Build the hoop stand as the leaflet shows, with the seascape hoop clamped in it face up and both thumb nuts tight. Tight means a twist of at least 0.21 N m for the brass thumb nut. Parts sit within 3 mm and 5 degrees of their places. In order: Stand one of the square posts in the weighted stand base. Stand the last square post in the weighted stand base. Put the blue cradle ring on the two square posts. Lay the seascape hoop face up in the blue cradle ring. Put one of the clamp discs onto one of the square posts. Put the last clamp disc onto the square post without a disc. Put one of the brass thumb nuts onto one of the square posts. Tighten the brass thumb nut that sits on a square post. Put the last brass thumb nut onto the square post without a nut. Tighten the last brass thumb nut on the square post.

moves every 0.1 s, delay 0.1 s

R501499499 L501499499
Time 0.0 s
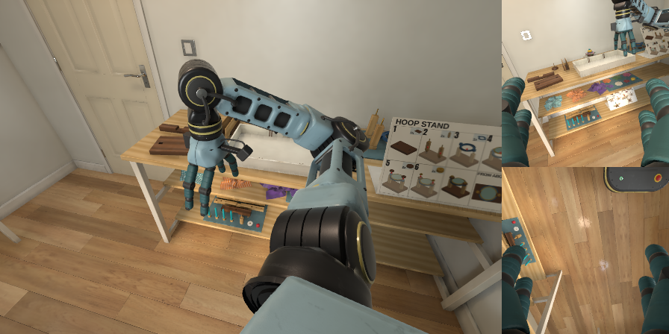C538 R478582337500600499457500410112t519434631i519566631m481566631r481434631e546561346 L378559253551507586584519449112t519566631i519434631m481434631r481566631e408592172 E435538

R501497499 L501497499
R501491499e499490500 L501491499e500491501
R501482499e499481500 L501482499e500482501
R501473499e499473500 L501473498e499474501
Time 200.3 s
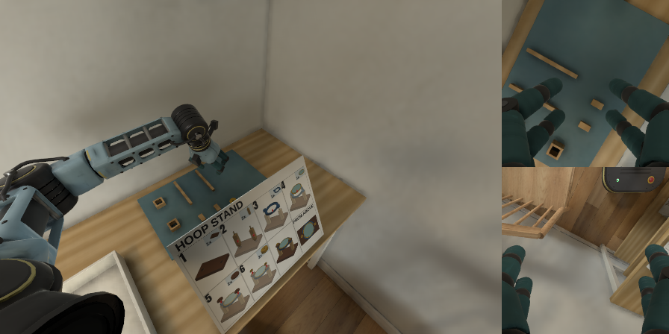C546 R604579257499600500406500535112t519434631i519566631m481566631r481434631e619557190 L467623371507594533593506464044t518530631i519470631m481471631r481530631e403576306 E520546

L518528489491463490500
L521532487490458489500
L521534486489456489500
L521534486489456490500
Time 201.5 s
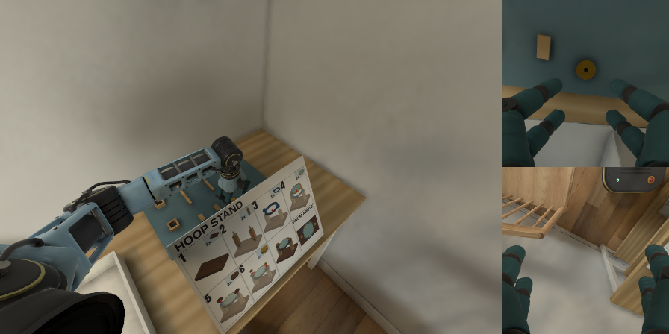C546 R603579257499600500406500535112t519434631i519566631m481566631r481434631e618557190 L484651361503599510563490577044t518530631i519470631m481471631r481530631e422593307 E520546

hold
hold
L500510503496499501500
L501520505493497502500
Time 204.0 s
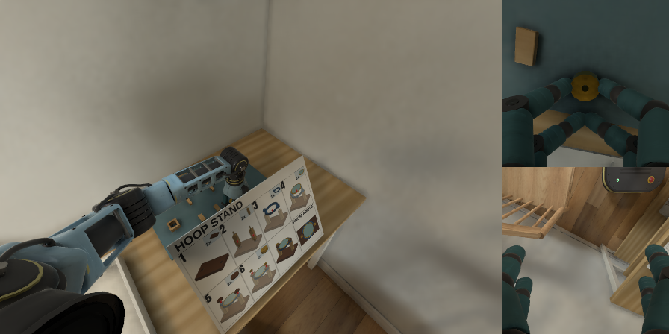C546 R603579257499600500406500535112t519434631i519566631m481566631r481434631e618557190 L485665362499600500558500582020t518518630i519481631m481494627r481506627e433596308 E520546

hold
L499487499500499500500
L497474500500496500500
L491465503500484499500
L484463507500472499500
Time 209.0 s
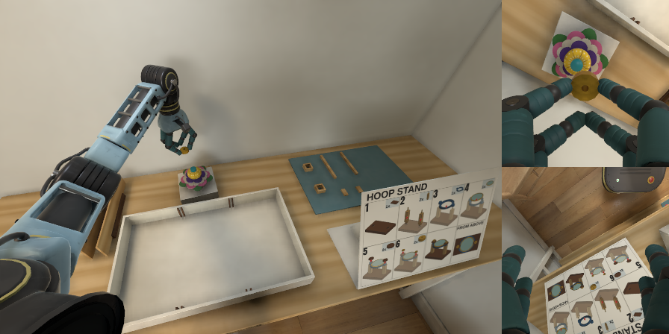C546 R603578257500600500406500535112t519434631i519566631m481566631r481434631e619558190 L441614384500600499426500433020t518518631i519481631m481494627r481506627e419579313 E520546

B438539569
L501498497 B440538567
B442536564
B445535561
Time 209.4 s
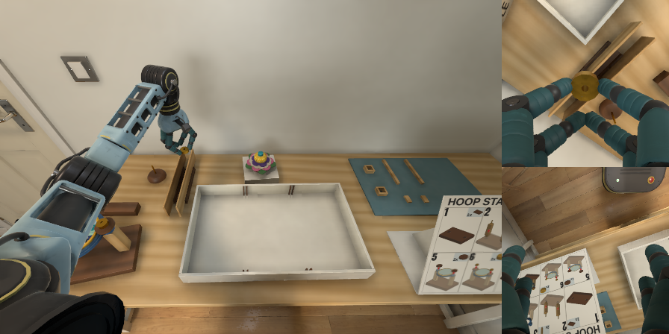C546 R604578257500600500406500535112t519434631i519566631m481566631r481434631e619557190 L441614384501600499426500433020t518518631i519481631m481494627r481506627e420579313 E520546

B449533558
B452531554
B456528549
B461525543
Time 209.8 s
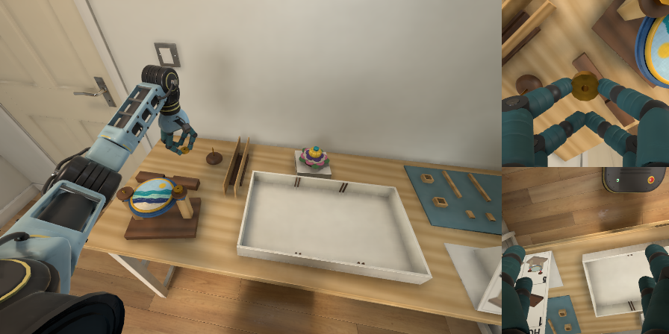C546 R604578257500600500406500535112t519434631i519566631m481566631r481434631e619557190 L442614384501600499426500433020t518518631i519481631m481494627r481506627e420579313 E520546

B467522538
B472519532
B478515525
B484511518
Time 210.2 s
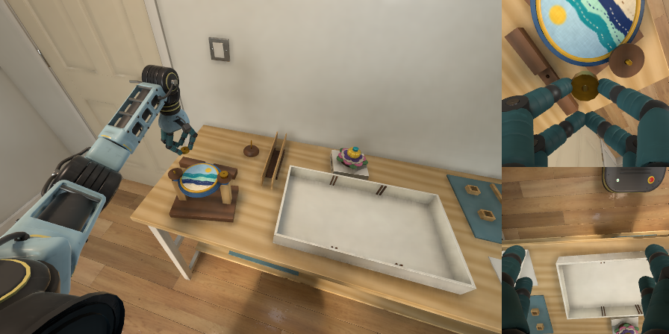C546 R604578257500600500406500535112t519434631i519566631m481566631r481434631e619557191 L442614384501600500426500433020t518518631i519481631m481494627r481506627e420579314 E520546

B490507512
hold
hold
hold
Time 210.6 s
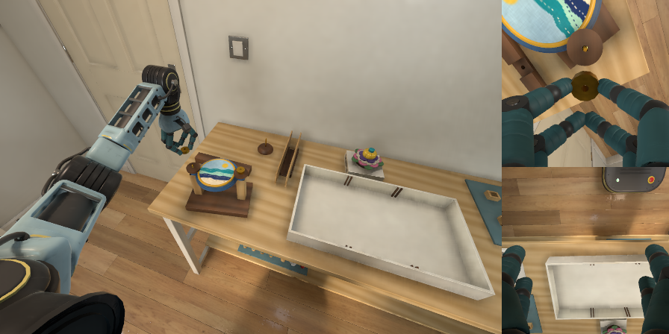C546 R604578257500600500406500535112t519434631i519566631m481566631r481434631e619557191 L442614384501600500426500433020t518518631i519481631m481494627r481506627e421579314 E520546

hold
hold
hold
hold
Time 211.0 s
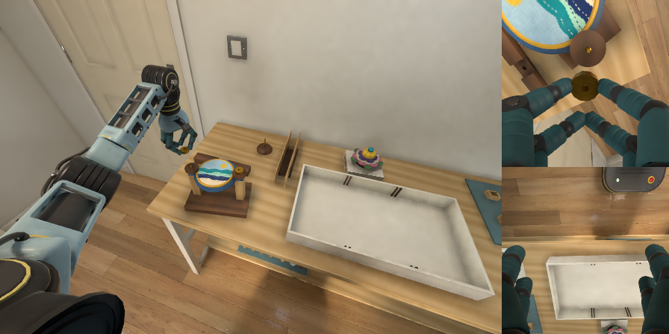C546 R603579257499600500406500535112t519434631i519566631m481566631r481434631e618557190 L441614384500600499426500433020t518518631i519481631m481494627r481506627e419579313 E520546

hold
hold
L505507492
L509515485
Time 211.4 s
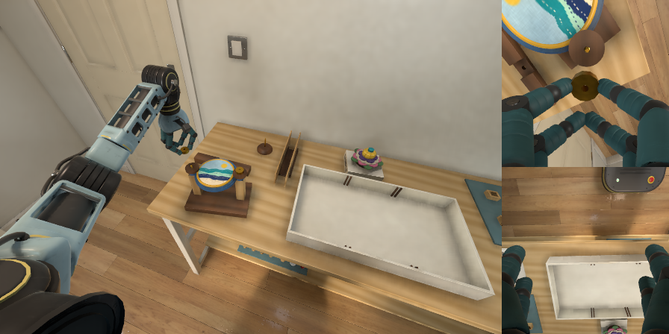C546 R604579257499600500406500535112t519434631i519566631m481566631r481434631e619557190 L441614384500600499426500433020t518518631i519481631m481494627r481506627e419579314 E520546

L511522482
L509523485
L506516491500500500500
hold
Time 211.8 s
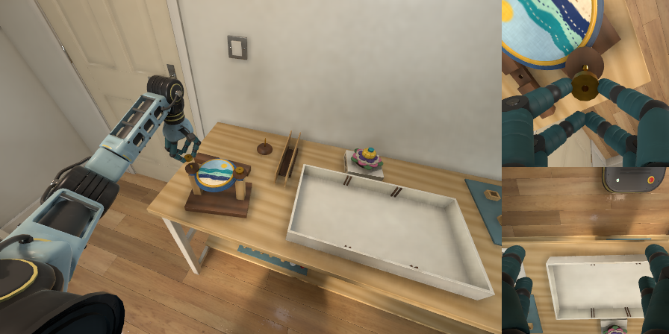C546 R603579257499600500406500535112t519434631i519566631m481566631r481434631e618557190 L444619380500600500426500433020t518518631i519481631m481494627r481506627e417584311 E520546

hold
hold
L499500498
hold
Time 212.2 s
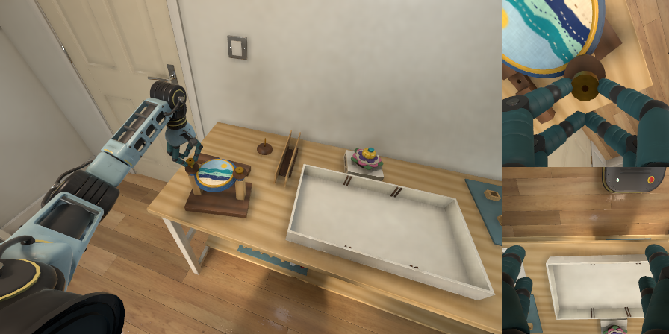C546 R603579257499600500406500535112t519434631i519566631m481566631r481434631e618557190 L445622379500600500425500433020t518518631i519481631m481494627r481506627e417585310 E520546

hold
L499500499
L499501500
L499503499
L500504499
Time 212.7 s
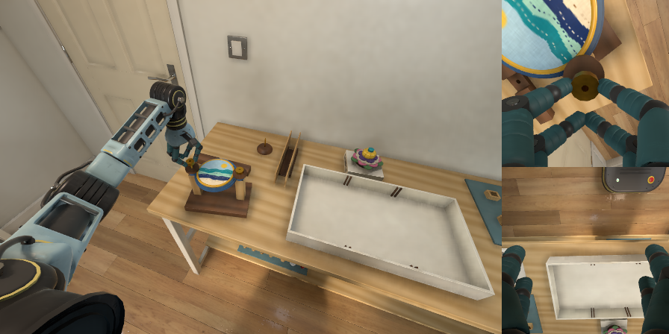C546 R604579257499600500406500535112t519434631i519566631m481566631r481434631e618557190 L445622379500600500425500433020t518518631i519481631m481494627r481506627e417585310 E520546

L500505499
L500505499
L499506499
L499506499
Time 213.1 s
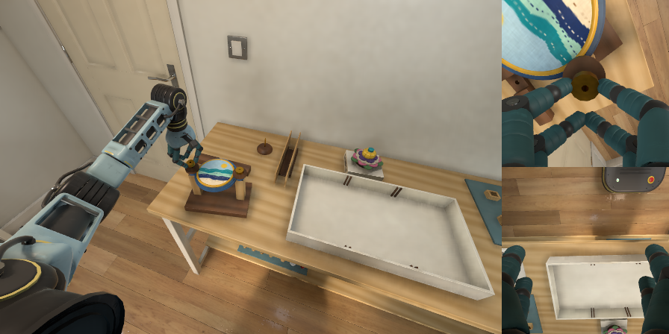C546 R604579257499600500406500535112t519434631i519566631m481566631r481434631e618557190 L445624379500600500425500433020t518518631i519481631m481494627r481506627e417586309 E520546

L499505499
hold
hold
hold
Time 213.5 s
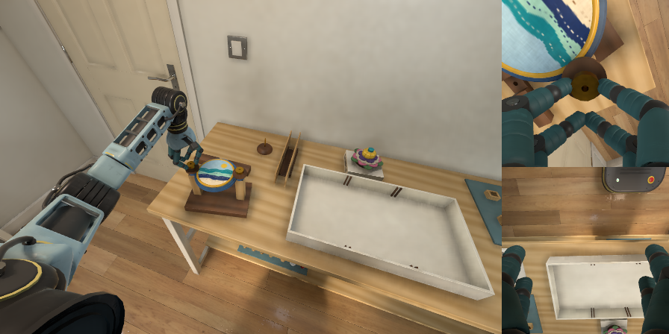C546 R603579257499600500406500535112t519434631i519566631m481566631r481434631e618557190 L445626379500600500425500433020t518518631i519481631m481494627r481506627e417586309 E520546

L503500501500524500500
L506500503500548500500
L509500503500567500500
L510500501501574500500
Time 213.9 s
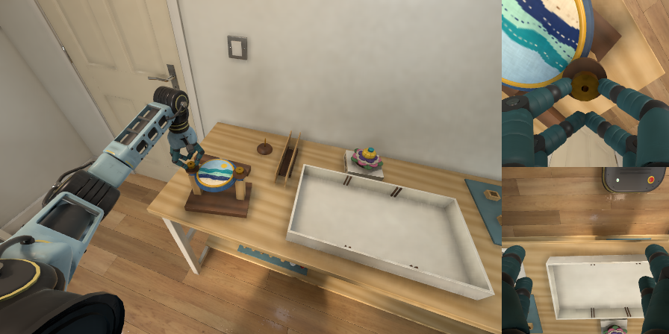C546 R604579257499600500406500535112t519434631i519566631m481566631r481434631e618557190 L446626380500600500409500459020t518518631i519481631m481494627r481506627e417585310 E520546

L511500499501576500500
L510501497500577500500
L510500495500576500500
L508501493500576500500
